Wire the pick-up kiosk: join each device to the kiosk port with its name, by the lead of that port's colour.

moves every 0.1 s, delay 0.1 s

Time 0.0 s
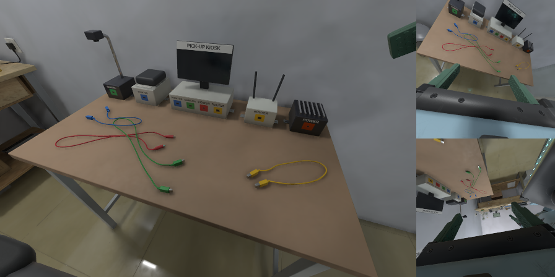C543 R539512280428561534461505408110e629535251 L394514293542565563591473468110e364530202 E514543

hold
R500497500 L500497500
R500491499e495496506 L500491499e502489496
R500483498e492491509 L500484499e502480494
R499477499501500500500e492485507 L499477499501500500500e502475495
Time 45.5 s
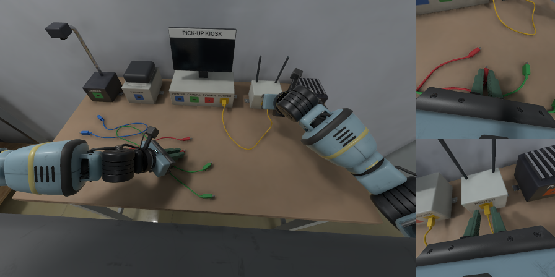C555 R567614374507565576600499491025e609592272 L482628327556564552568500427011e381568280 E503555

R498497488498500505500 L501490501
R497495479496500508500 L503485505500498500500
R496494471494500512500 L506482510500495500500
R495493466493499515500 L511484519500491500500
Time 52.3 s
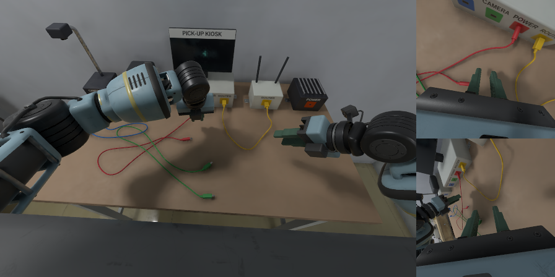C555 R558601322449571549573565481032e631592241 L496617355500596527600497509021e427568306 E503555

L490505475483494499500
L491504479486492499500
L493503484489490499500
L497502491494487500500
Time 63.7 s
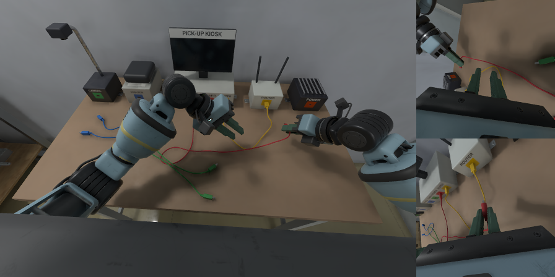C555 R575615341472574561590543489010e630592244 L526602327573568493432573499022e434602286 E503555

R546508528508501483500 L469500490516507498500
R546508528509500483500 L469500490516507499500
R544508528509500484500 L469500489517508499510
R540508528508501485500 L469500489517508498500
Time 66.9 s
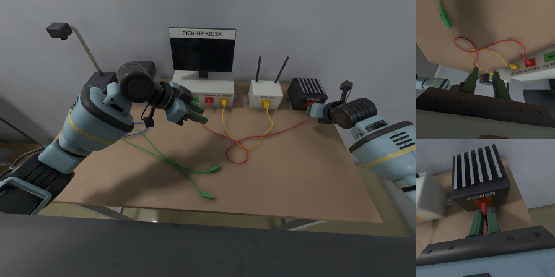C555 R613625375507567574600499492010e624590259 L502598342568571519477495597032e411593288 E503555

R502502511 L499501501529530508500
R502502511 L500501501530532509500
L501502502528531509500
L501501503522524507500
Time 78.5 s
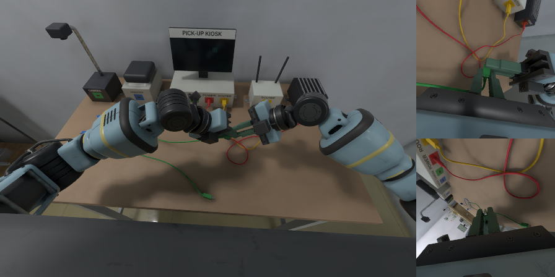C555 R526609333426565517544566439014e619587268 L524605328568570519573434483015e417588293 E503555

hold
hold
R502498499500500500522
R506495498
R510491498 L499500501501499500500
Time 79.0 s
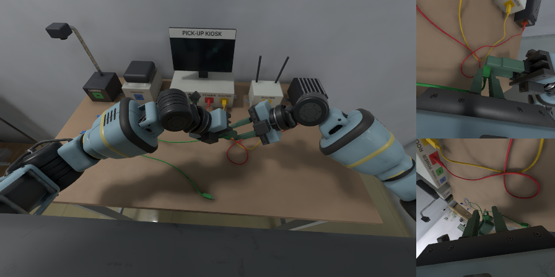C555 R526609333426565517544566439036e619586268 L524605328568570519573434483015e417589293 E503555

R514488497 L498501503501499501500
R514488496 L495503507503498503500
R512490497 L490505513505497506500
R507493498 L485507519507496508500
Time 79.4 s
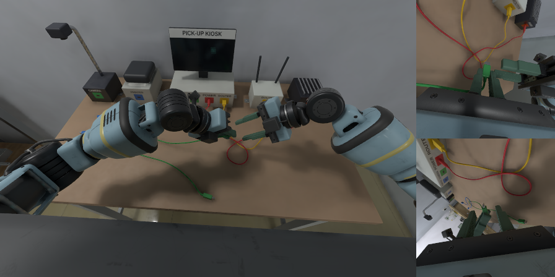C555 R531605332426565518544566439044e623584266 L524606329567571521574435483015e417588293 E503555

R504497500 L480508525510495510500
L478509527511494512500
L477510529511493513500
L477509529511493512500
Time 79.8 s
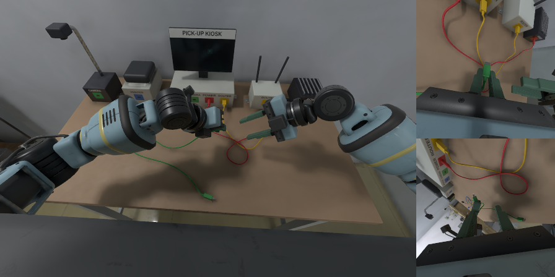C555 R534603331426565517544566439044e624583265 L515610340554576537584450481015e415585295 E503555

L477510529512494512500
L477509529512494512500
L476508529512493513500
L477508528511493513500
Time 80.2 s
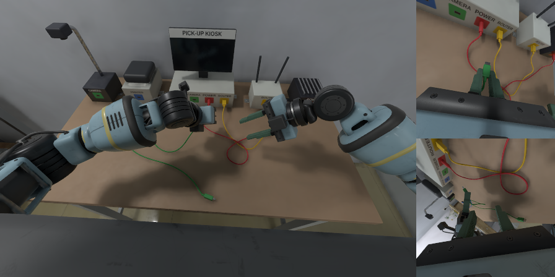C555 R534603331426565517544566439044e624583265 L506614353535576555594469482015e415583296 E503555

L477508528511494512500
L478508528511494511500
L480509527510494511500
L485509525508496509500
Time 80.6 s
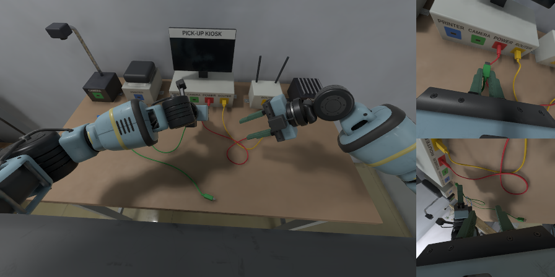C555 R534603331426565517544566439044e624583265 L495617365516570570599489489015e416582297 E503555

L490509521506497506500
L494508516503498503500
L498507510
L500504506
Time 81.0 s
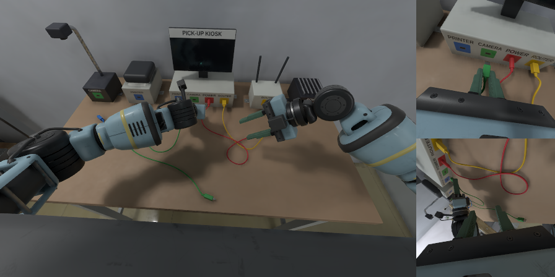C555 R534603331426565517544566439044e624583265 L491621375505565576600500493015e420583298 E503555

hold
hold
L500500500
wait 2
R497503492501499497500 L500500502501500500500
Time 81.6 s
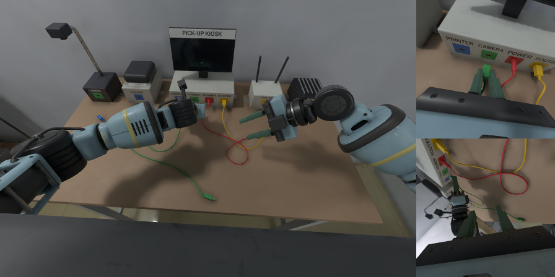C555 R534603331426565517544566439044e624583265 L491622376505565576600500493015e420583298 E503555

R493507483502497495500 L500500503
R489511472503496492500 L500500505500500499500
R486516463504494489500e502499499 L501499507
R483518458505493487500 L501499507
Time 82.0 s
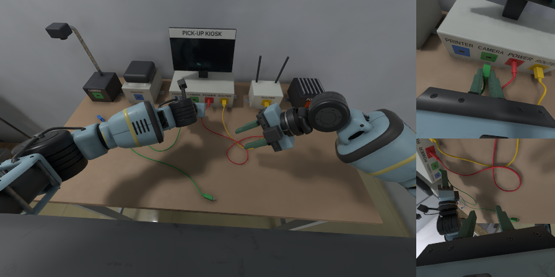C555 R530606322432572516553563443044e625583265 L491622378505564576600499494015e421583298 E503555

R483518456505493487500 L500500507501500500500
R483518456504493487500 L500500507
R483519456504493487500 L500500506
R483518457505493487500 L500500506
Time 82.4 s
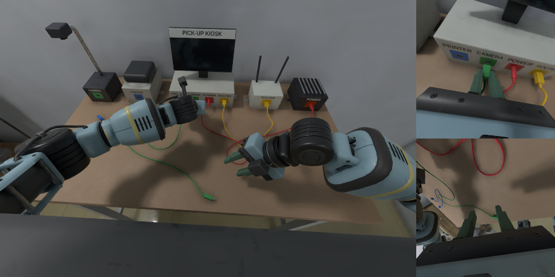C555 R522614303446583515570554454044e622585266 L491622381506564577600499493015e422582299 E503555

R484517460505492487500 L500499507
R486514469505490489500 L500500509
R490511480506489492500 L500501511
R495507490506487494500 L500501512
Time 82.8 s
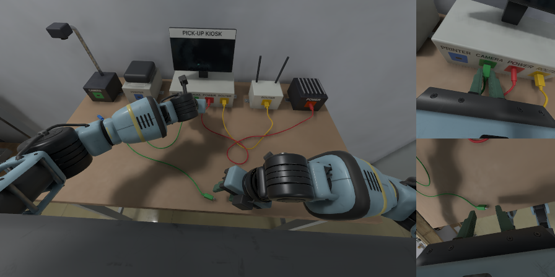C555 R515621288459590516584544468044e613590271 L491622383506564577600499493015e424582300 E503555

R499503497506485496500 L500501511
R500501500507482497500 L500502511
R500501502509478497500
R500501502512471495500
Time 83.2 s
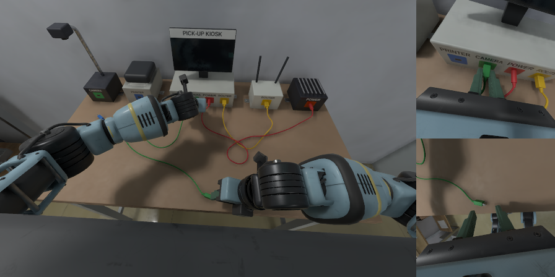C555 R515622286461591516591540495044e611589274 L492622384506564576600499493015e425582300 E503555

R501501503515465494500 L500502512
R501501502517460493500
R501501502519457493500
R501500502519457493500
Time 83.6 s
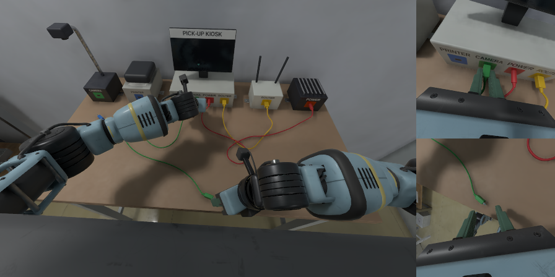C555 R515622286461591516585528545044e612582279 L492622384505564576600499494015e425582301 E503555

R502500501517460493500 L500502512
R502500500513469495500
R501500500508479497500
R501500501504489498500
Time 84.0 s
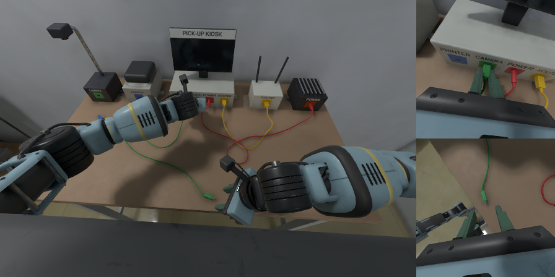C555 R515622286461591517547504588044e614574282 L492622384505564576600499494015e425582300 E503555

hold
R500501502
hold
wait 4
R501501504
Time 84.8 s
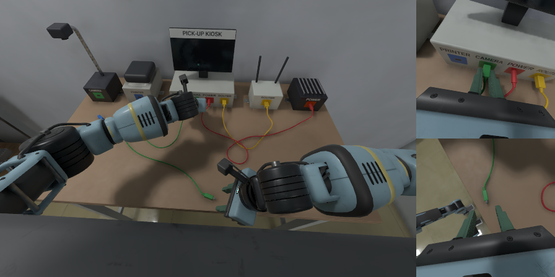C555 R515622285461591516538500592044e613573283 L492622384505564576600499494015e425582300 E503555

R501502505
hold
hold
L500502511
L500501507
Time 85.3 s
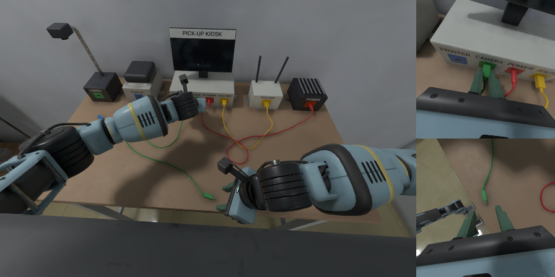C555 R515622286461591516538500592044e614573283 L492622384505564576600499494015e425582300 E503555

L500500502501500499510
L501500501
L501500501
hold
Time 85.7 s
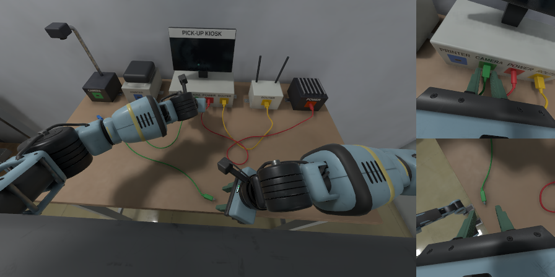C555 R515622286461591516538500592044e613573282 L491622383506564577600499494023e424582299 E503555

R499500500500500500479 L500499499
R497503502501500501500 L499495498
R495507504501501503500 L499489496
R492512505501501505500 L500482493
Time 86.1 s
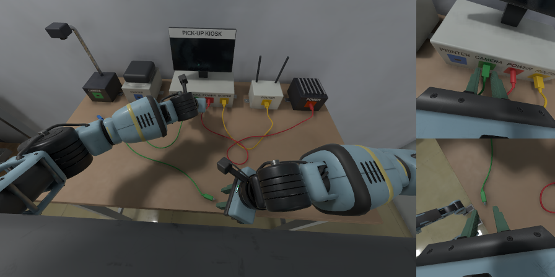C555 R515622286461591516538500592033e613573282 L492622383506564577600498494025e423582299 E503555

R490515506502501505500 L500478492
R490515506502501504500 L499482494
R491514505 L500489496
R494511504500500501500 L500495498
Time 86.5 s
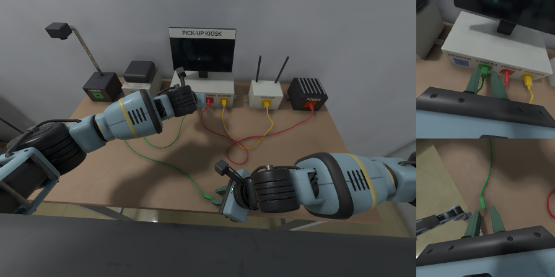C555 R511628289455587519540500592023e612578280 L491613380506564577600498493025e421579300 E503555

R496508502500500501500
R497505501
hold
R498503500500500500477
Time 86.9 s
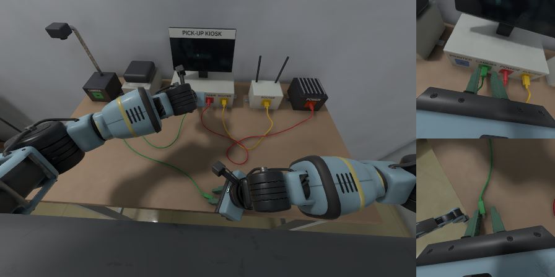C555 R509631290454587520540500592023e611580280 L491612380506564577600498494025e420579300 E503555

hold
hold
hold
R499503499
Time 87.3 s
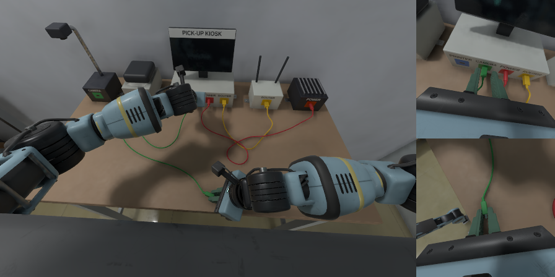C555 R509631290454586521540499592011e611581279 L491612380506564577600498494025e420579300 E503555

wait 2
R499498499 L500499498499500498500
R499493499 L499497495497499496500
R499485502502499499500 L499494492494498492500
R500481505504498498500 L499493488492497489500
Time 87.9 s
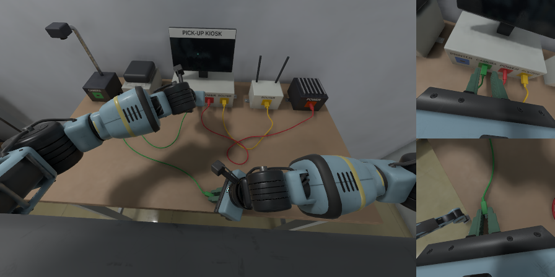C555 R509629290454587520540500592011e611580280 L491611378508566575600494494025e420579300 E503555

R499483509508496497500 L499492485491497486500
R499488512511494497500 L499491484490496485500
R498492515514493496500 L499490484490496484500
R498495517516492495500 L499490483490496484500
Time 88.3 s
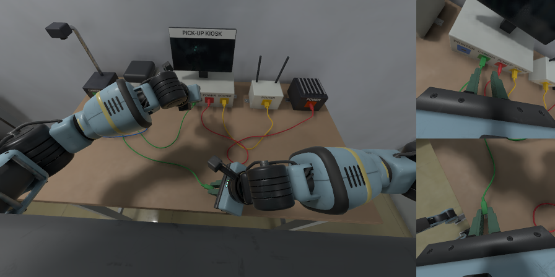C555 R508623294456585529533486593011e609575283 L491607372519573566596473502025e415579298 E503555

R498496518517492495500 L499491483490497485500
R498496517516492495500 L500492484489497485500
R497496517516492495500 L500493484489496484500
R497496517516492495500e493482511 L499495483490496484500
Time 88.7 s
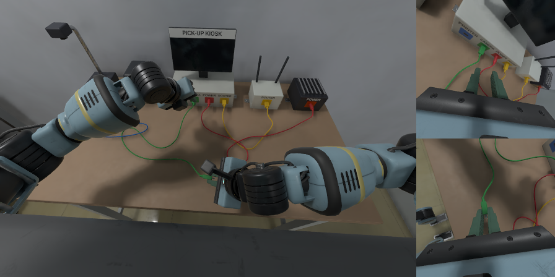C555 R507621302459580544519461590011e607573286 L490603364534576555587452513025e409580295 E503555

R498496517516492495500e491471515 L500497483490497485500
R498495517516492495500e490468515 L499498484489497485500
R498496517516492495500e490475511 L499499484490496485500
R498495517516492495500e491483507 L499498483490496484500
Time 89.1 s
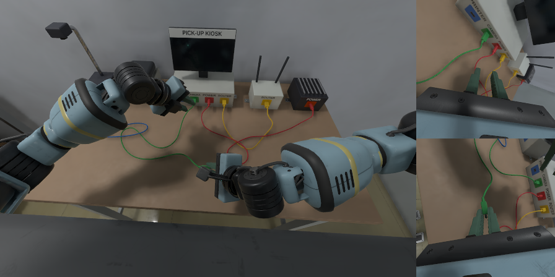C555 R506619309458570557504438579011e603563292 L490602357549575545573437526025e403583290 E503555

R497495517516492495500e490483508 L500498483490497484500
R497495516516492495500e490485507 L500498484490497485500
R497495517516492495500 L499498484489496485500
R497495517516492495500 L499498484490496484500
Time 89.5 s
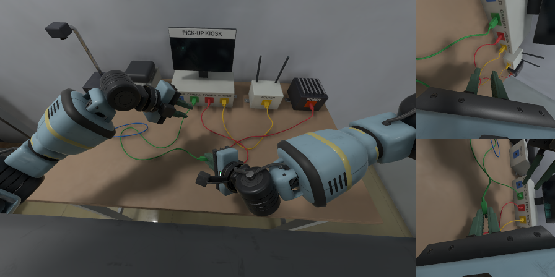C555 R505616317456558568490421561011e599555295 L489601350563568537555427540025e398587284 E503555

R496495515516492495500 L500500484490497484500
R496494516516492495500 L499501484490497484500
R497494516517492495500 L499503484490496484500
R497495516517492495500 L498506485490496485500
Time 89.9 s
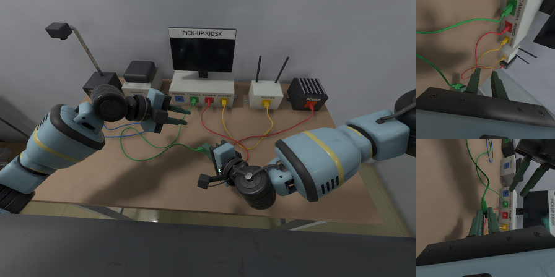C555 R503614324451545575477411538011e597554296 L489601342577556531534423555025e393592276 E503555

R496495515516491495500 L499507484489497485500
R496495515516492495500 L499507484490497485500
R497495515516492495500 L498507484490496484500
R496495514515492495500 L498507485490496484500
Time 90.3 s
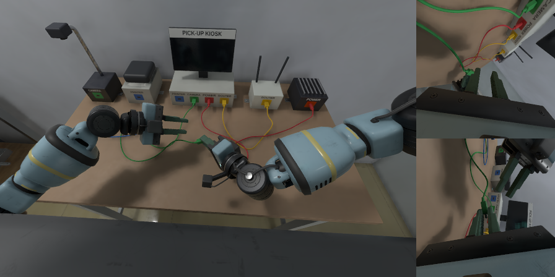C555 R502612331445530578466407511011e597553296 L488604336586542528513428568025e390597266 E503555

R497495512513493496500 L498506487489496486500
R498496509510495497500 L499506489488496487500
R499498506507497498500 L499504492486496489500
R499499503504498499500 L500503495485496492500
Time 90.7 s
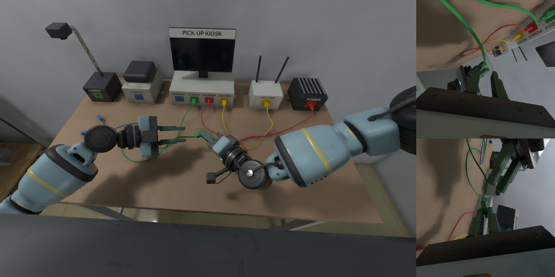C555 R501610336439519577460409491011e596553297 L487606330592528527495440580025e389602257 E503555

L500501498483495493500
R500500501 L500500499479494493500
R500500501500500500500 L500500500474492492500
L500500500468491491500
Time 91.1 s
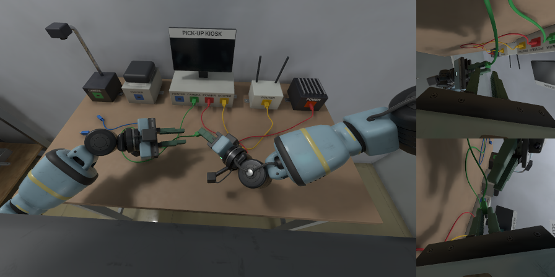C555 R500610336438518576459409488011e596553297 L487606329593526527482467593025e388603255 E503555

L500500500461489489500
L500500500455487487500
L500500500453486486500e495493503
L500500500452486485500
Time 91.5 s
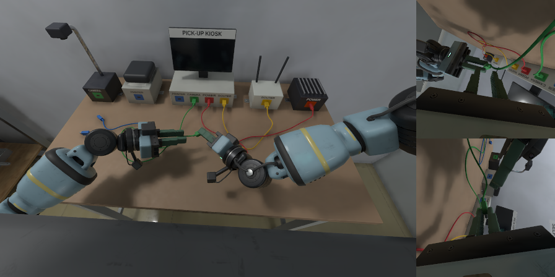C555 R500610336438518576459409488011e596553297 L487607329593526527466530589025e387601255 E503555

L500500500451486485500
L500501500451486485500
L499500500452486485500e494492504
L499500500452486486500
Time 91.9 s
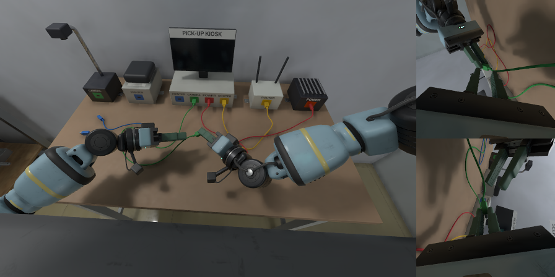C555 R500610336438518576459409488011e596553297 L487607329593526527464582545025e386599257 E503555

L500499500452486486500
L500499500452486485500
L500501500452486485500
L500500501452486485507e495491505
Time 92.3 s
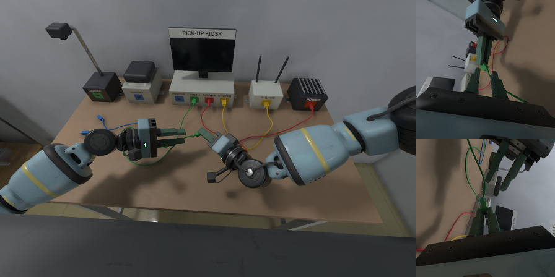C555 R500610336438518576459409488011e596553297 L487607329593526527486591462025e383595258 E503555

L500500500452486485500
L499500500452487486500
L500500500455487486500
L500500500461488488500
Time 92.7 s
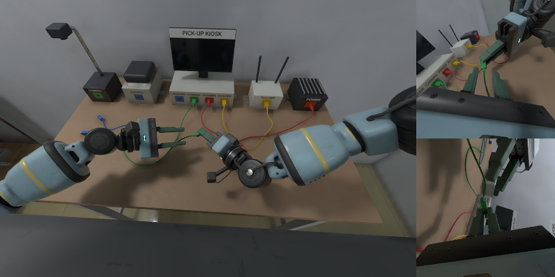C555 R501610336438518576459409488011e596553297 L487607329593526527514543411032e381592260 E503555

L500500500470491491500
L500500500479494494500e497493504
L500500500489497497500
hold
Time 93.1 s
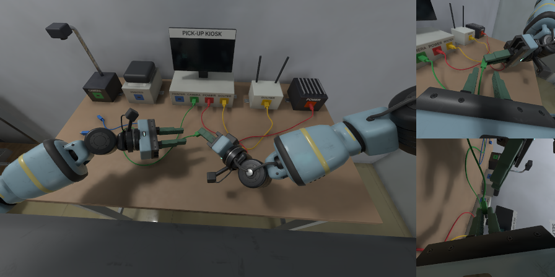C555 R501610336438518576459409488011e596553297 L487607329593526527527503404032e380589262 E503555

hold
L500500500500500500500
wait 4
R500499498
R500499497
hold
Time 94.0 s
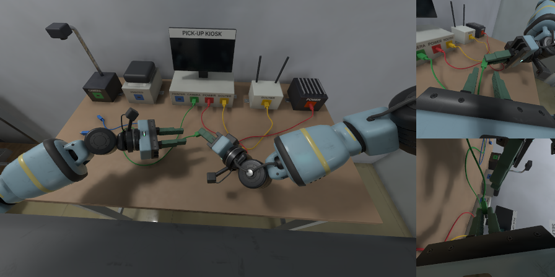C555 R500610336438518576459409488011e596553297 L487607329593526527528500404032e380588262 E503555

hold
L500500501500500500492
L503501502500501500500
L508503504501503500500
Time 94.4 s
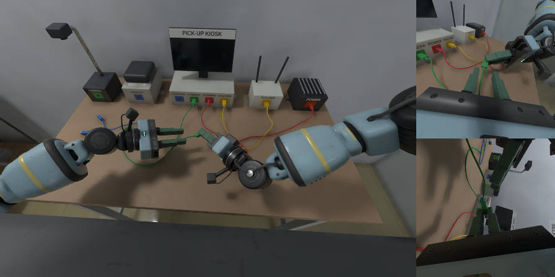C555 R500609336438518576459409488011e596553297 L487607330593526527528500404024e380588262 E503555

L513505507501504500500
L517506508502505500500
L517506507
L515505506501502500500
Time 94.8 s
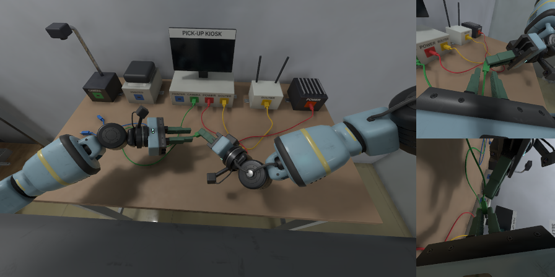C555 R500609336438518576459409488011e596553297 L493609332594526521522502402024e385592266 E503555

L512503504
L509503502
L506501501
hold
